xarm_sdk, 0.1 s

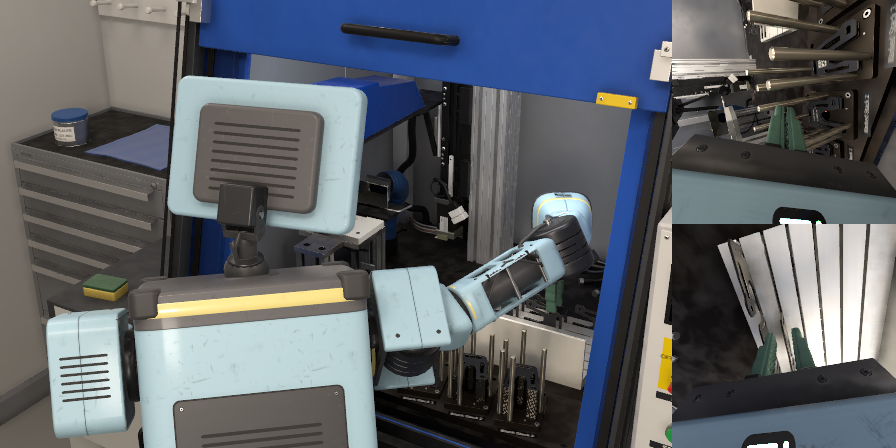R 469 -658 78, -3 -4 -100, -75 66 0, 22. L 412 -194 141, 60 -63 -49, -19 48 -86, 2. Base. Camera -1259 38 1083, 91 -12 -41, -14 -99 -2
right.set_servo_cartesian([469.4, -658.3, 77.9, -179.9, -2.6, -131.2])
right.set_gripper_position(174)
left.set_servo_cartesian([412.1, -194.3, 140.6, -119.5, 9.6, -141.9])
left.set_gripper_position(17)
base.move(0.0, 0.0, 0.0)

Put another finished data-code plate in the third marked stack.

right.set_servo_cartesian([468.7, -659.4, 59.7, -179.8, -2.5, -131.2])
left.set_servo_cartesian([415.2, -196.6, 98.5, -111.8, 1.6, -136.4])
left.set_gripper_position(0)
base.move(0.1, 0.0, 0.0)
